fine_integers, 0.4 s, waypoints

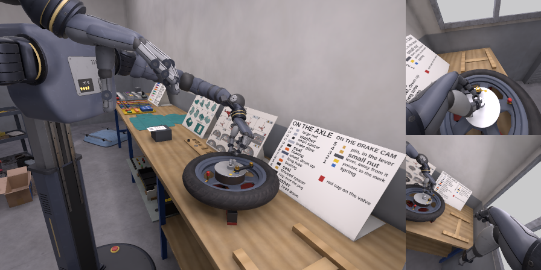R 471 -242 459, 21 15 -97, 79 55 26, 96, tips 15 -11 124, 21 103 125, 4 105 126, -13 105 122, -28 103 103. L 567 206 183, -27 -42 -86, -84 54 0, 6, tips 17 -33 124, 15 -63 125, 6 -45 64, -10 -43 57, -22 -42 52. Base. Camera 694 -568 523, -29 89 -34, 95 32 2
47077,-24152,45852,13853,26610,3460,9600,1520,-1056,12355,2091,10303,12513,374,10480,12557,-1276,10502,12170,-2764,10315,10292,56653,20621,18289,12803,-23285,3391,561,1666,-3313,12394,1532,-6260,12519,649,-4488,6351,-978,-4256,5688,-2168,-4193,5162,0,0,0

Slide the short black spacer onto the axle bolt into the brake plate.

46969,-24083,45906,13847,26610,3466,9600,1517,-1092,12318,2094,10455,12496,446,10481,12563,-1280,10577,12169,-2744,10278,10311,56809,20557,17989,12856,-23321,3445,0,1661,-3870,12240,1644,-5592,12377,649,-4488,6263,-1077,-4366,5580,-2165,-4185,5070,-1,9,1
